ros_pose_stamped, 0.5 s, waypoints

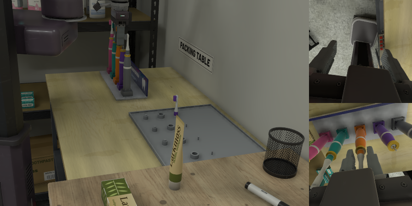R 413 -309 190, 0 0 -100, -93 -36 -1, 27. L 336 103 326, 0 0 -100, 0 -100 0, 94. Base. Camera -1050 -503 549, 92 3 -39, 5 -100 5
right_pose: {position: {x: 0.4128, y: -0.3085, z: 0.1899}, orientation: {x: -0.824, y: 0.566, z: -0.001, w: 0.003}}
right_gripper: {position: 0.0270}
left_pose: {position: {x: 0.3360, y: 0.1027, z: 0.3262}, orientation: {x: -1.000, y: 0.000, z: 0.001, w: 0.001}}
left_gripper: {position: 0.0940}
base: {forward: 0.0000, left: 0.0000, turn_left: 0.000}

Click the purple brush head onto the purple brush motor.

right_pose: {position: {x: 0.3929, y: -0.2704, z: 0.1974}, orientation: {x: -0.824, y: 0.566, z: -0.001, w: 0.003}}
left_pose: {position: {x: 0.3347, y: 0.1033, z: 0.3264}, orientation: {x: -1.000, y: 0.000, z: 0.001, w: 0.001}}
base: {forward: 0.0001, left: 0.0001, turn_left: 0.000}
